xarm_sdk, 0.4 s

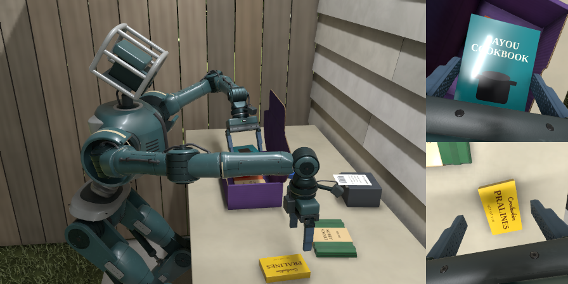R 624 -347 912, 1 -1 -100, 34 -94 1, 92. L 431 98 942, 22 -43 -88, -90 -45 -1, 99. Base. Camera 573 -1250 1547, -18 90 -39, 98 19 -1
right.set_servo_cartesian([623.8, -347.1, 911.6, 179.5, -0.6, 19.7])
right.set_gripper_position(709)
left.set_servo_cartesian([430.6, 97.6, 941.5, -179.5, -28.8, -63.8])
left.set_gripper_position(767)
base.move(0.0, 0.0, 0.0)

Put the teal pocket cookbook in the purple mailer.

right.set_servo_cartesian([623.9, -347.2, 911.3, 179.5, -0.6, 19.7])
left.set_servo_cartesian([461.4, 30.8, 941.5, -179.3, -28.8, -74.0])
left.set_gripper_position(686)
base.move(0.0, 0.1, 0.0)
